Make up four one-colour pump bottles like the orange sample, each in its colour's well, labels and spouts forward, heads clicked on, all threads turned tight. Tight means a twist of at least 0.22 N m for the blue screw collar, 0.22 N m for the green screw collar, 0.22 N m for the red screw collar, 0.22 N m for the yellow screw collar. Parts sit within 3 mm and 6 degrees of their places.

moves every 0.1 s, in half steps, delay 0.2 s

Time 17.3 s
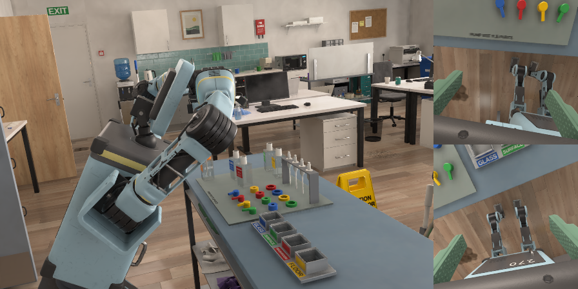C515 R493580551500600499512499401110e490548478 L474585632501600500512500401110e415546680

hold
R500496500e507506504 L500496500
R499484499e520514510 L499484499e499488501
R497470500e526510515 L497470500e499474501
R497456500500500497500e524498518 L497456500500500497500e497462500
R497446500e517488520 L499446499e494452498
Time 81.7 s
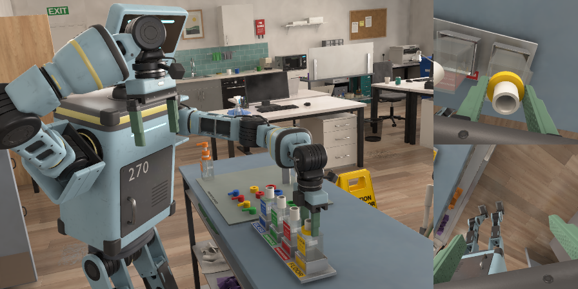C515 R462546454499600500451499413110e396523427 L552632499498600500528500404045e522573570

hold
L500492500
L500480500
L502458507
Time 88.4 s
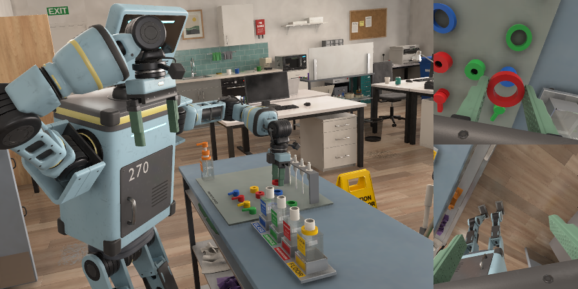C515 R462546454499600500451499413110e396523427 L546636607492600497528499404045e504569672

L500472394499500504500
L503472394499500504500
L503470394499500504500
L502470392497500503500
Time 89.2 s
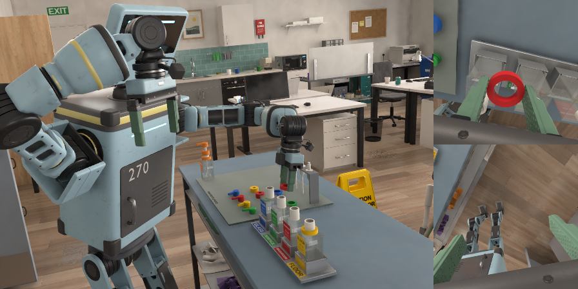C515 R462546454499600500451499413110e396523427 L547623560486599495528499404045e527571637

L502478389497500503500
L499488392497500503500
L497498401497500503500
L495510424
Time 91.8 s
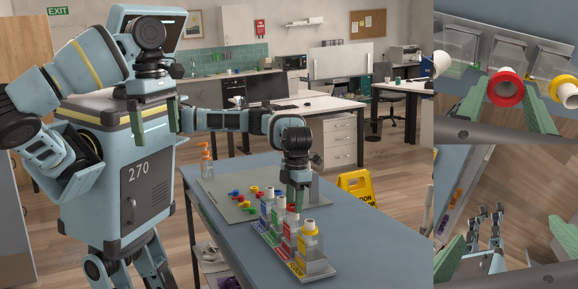C515 R462546454499600500451499413110e396523427 L546624521492600497528500404045e531571598

L500510500501500493500
L501520501503500487500
L501528501504500490500
L500530500
L500526500
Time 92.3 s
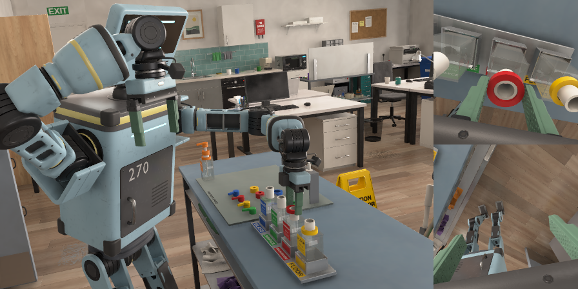C515 R462546454499600500451499413110e396523427 L546627521498600499528500404045e531572597

L501518501
hold
hold
hold
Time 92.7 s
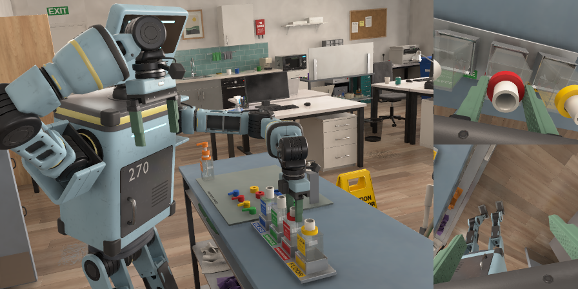C515 R462546454499600500451499413110e396523427 L546632521499600499528500404045e531574597

hold
hold
L500500500500500500513
hold
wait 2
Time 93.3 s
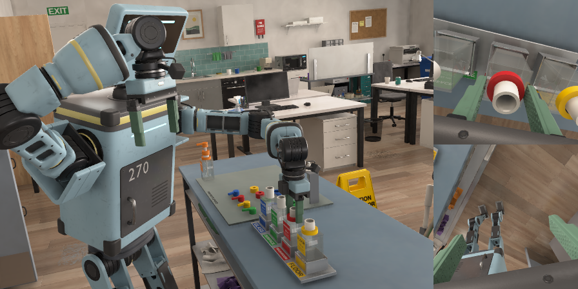C515 R462546454499600500451499413110e396523427 L546632521499600499528500404057e531574597

L500494500
L499482499
L500458503
L504434511
L515440534e506464532
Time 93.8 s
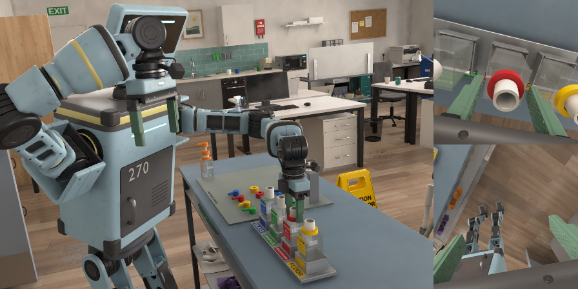C515 R462546454499600500451499413110e396523427 L546630521499600499528500404058e531573597

L528476570
L536510596
L537528600
L536538596
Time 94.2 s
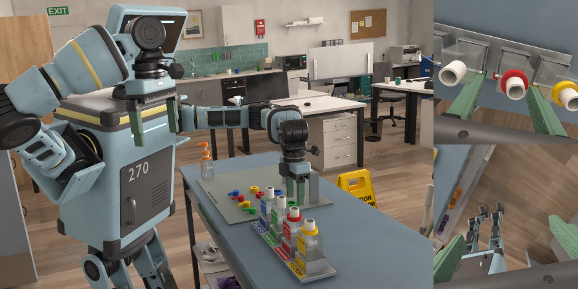C515 R461546453499600500451500413110e396523427 L549620529499600499528500404058e532567605

L533542596
L529542597501500499500
L523544598
L517544598
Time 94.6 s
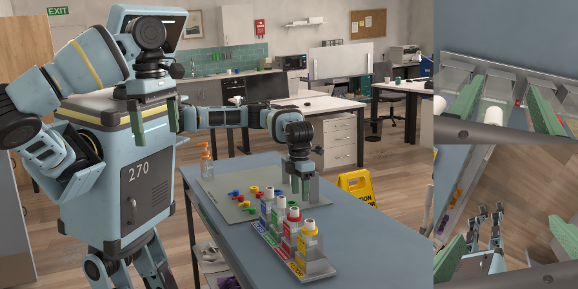C515 R462546454499600500451499413110e396523427 L557627551499600499528499404058e531570624

L512542601
L505542600
L499542601
L496544601e462496568
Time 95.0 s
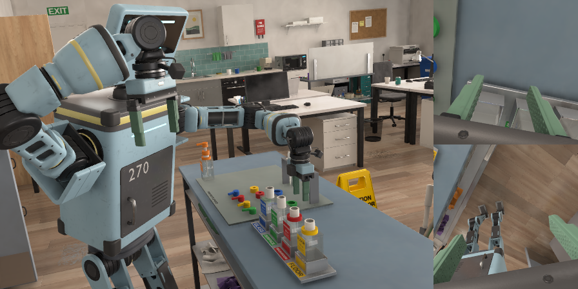C515 R462546454499600500451499413110e396523427 L561637573499600499527500404058e526573641

L494544601
L493540595
L493542590
L496536568501500499500
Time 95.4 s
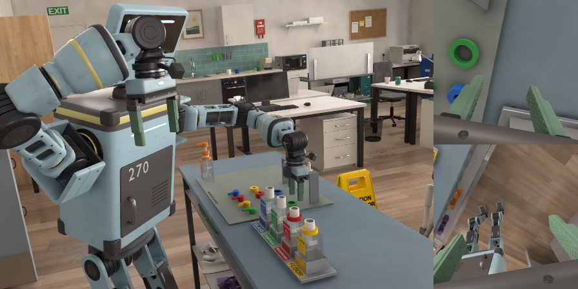C515 R461546454500600500451499413110e396523427 L561646595500600499527500404058e517573656

L496528544
L499516523
hold
hold
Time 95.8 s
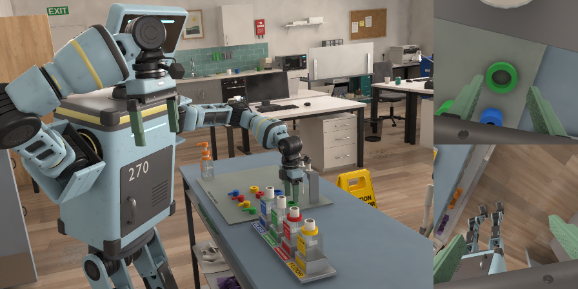C515 R462546454499600500451499413110e396523427 L559654610500600500527500404058e511574664

hold
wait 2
L500512497
L500524497
L500530500
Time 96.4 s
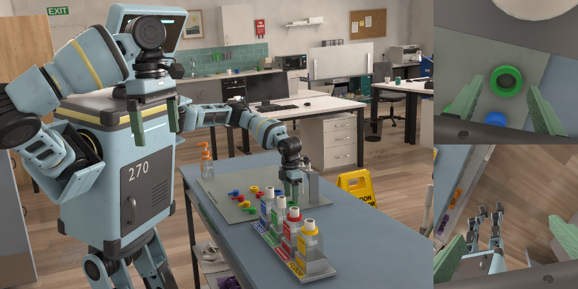C515 R462546454499600500451499413110e396523427 L559655611500600500527500404058e511574665

L499528501
hold
L500504500
hold
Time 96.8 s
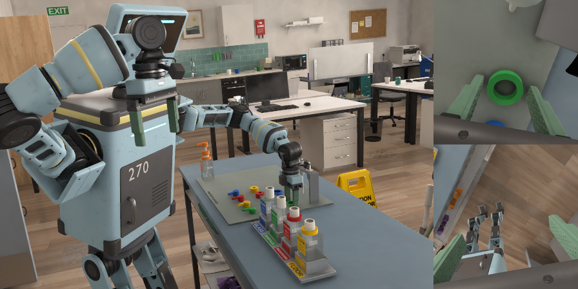C515 R462546454499600500451499413110e396523427 L559660611500600500527500404058e511575663

hold
hold
L500502500499500501460
L500500500499500501460
L500500500500500500460
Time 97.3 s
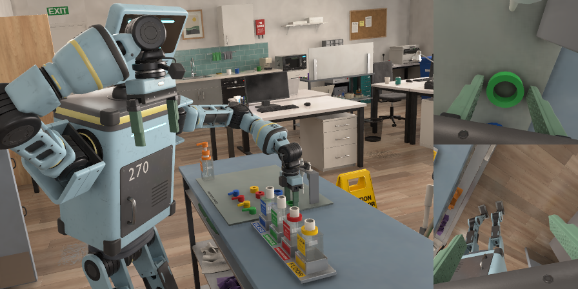C515 R462546454499600500451499413110e396523427 L559661611500600500527500404058e512576663

L500500500501500499490
L499494499500500500490
L499482499500500500490
L496462489501500501500
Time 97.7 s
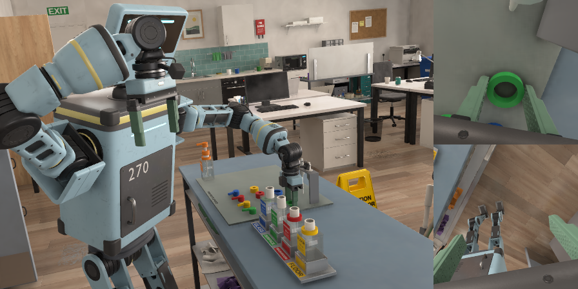C515 R462546454499600500451499413110e396523427 L559661611500600500527500404045e512576663

L492440469499500504500
L488428447498500506500
L480432429499500507500
L476438415498500509500
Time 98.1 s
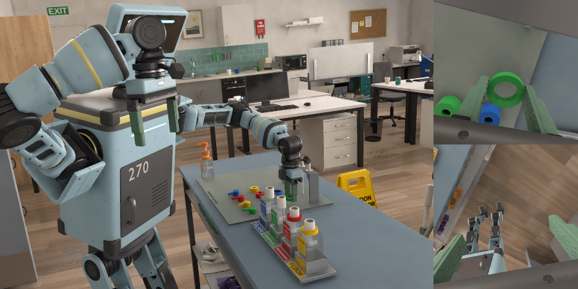C515 R462546454499600500451499413110e396523427 L558651606498600499528500404045e512574664

L476442409498500509500e537488452
L477444408498500509500
L476446407498500509500
L474446408498500509500
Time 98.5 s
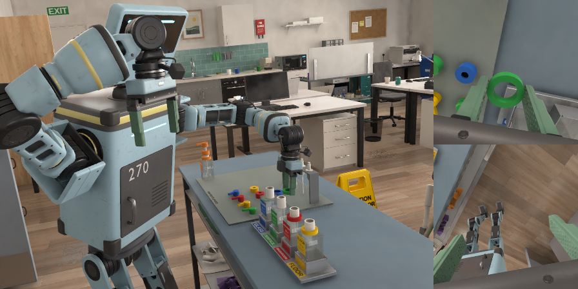C515 R462546454499600500451499413110e396523427 L553637588493600498528500404045e517572656

L476446407499500507500
L476448407498500509500
L476450407498500509500
L473460410498500506500e524486428
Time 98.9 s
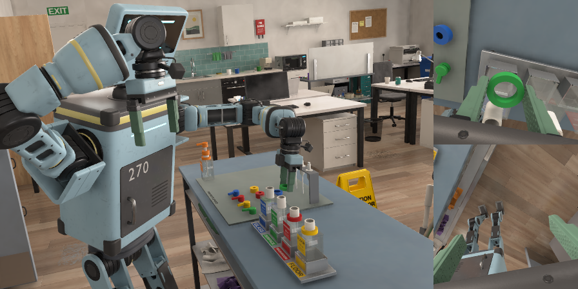C515 R462546454499600500451499413110e396523427 L547625567487599497528500404045e525570643

L470478413498500506500e520490429
L475500435498500506500
L484516464
L492518488499500501500
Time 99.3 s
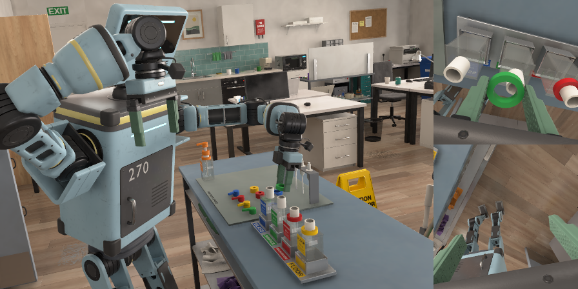C515 R462546454499600500451499413110e396523427 L541619548481598495528501404045e531568627

hold
hold
hold
hold
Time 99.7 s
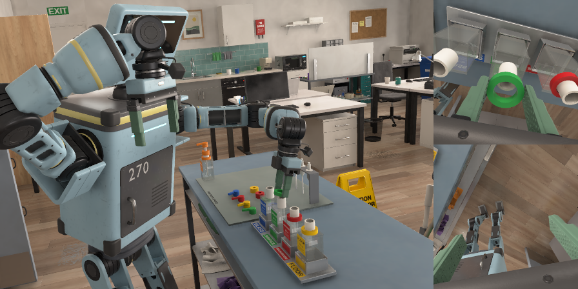C515 R462546454499600500451499413110e396523427 L540621545480598495528500404045e531569623

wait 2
L503504500499500501500
L506508500
L504510498
L501508499499500501500
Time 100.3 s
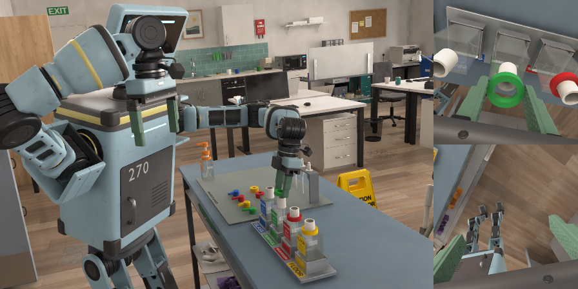C515 R462546454499600500451499413110e396523427 L540621545480598494527500404045e531569623

L496506499
L493504499501500499500
L496504499505500486500
L499506499507500474500
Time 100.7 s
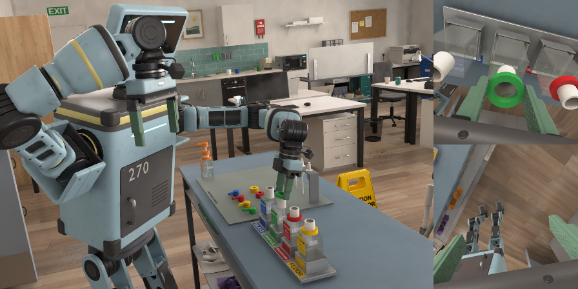C515 R462546454499600500451499413110e396523427 L540623545479597494528500404045e531571623

L499504499504500480500
L500502500
hold
hold
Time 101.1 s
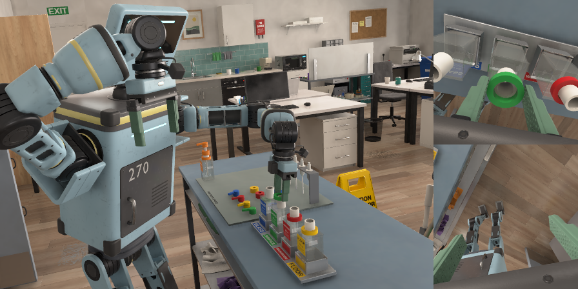C515 R461546454499600500451499413110e396523427 L539624545492600497528500404045e531569622

hold
hold
L500510500504500493500
L501520501505500486500
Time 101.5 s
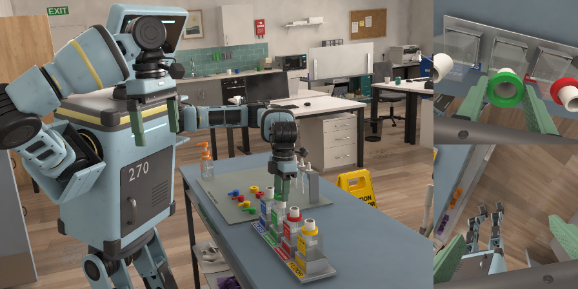C515 R462546454499600500451499413110e396523427 L540624545492600497528499404045e531569622

L500528500504500490500
L500530500
L500526500
L500518500
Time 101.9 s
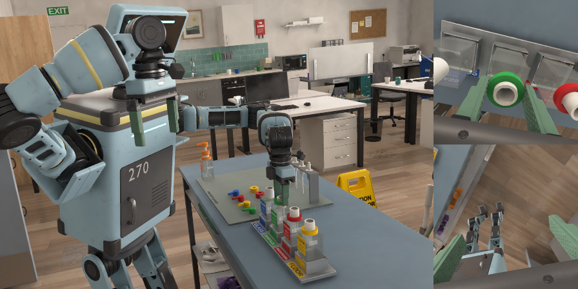C515 R461546454499600500451499413110e396523427 L540629545498600500528500404045e531570622

hold
hold
L500502500500500500500
hold
hold
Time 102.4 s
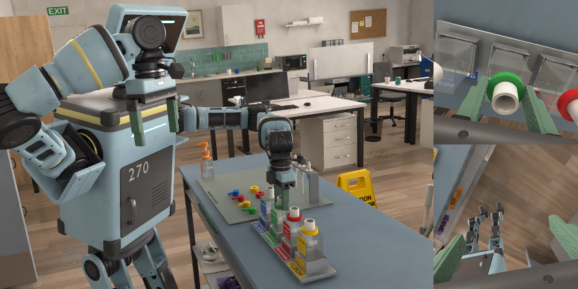C515 R461546454499600500451499413110e396523427 L540632545499600499528500404045e531572621

L500502500500500500513
hold
hold
hold
L500492500
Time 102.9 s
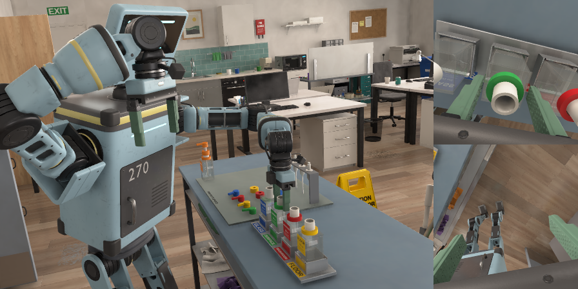C515 R462546454499600500451499413110e396523427 L540632545499600499528500404058e531572621

L499480499
L500460503
L503436508
L509440532
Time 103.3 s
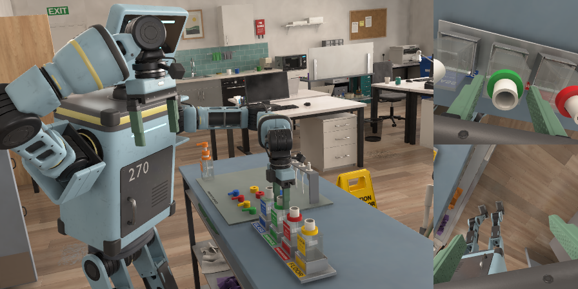C515 R462546454499600500451499413110e396523427 L540629545499600500528500404058e531571621

L520472568
L529502595e478494582
L530520599e473500585
L529532597e470506580
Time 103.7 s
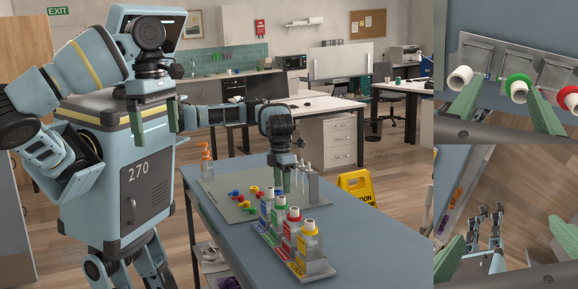C515 R462546454499600500451499413110e396523427 L544621558499600499528500404058e529567634

L527540596
L526536595
L522536596
L516540600
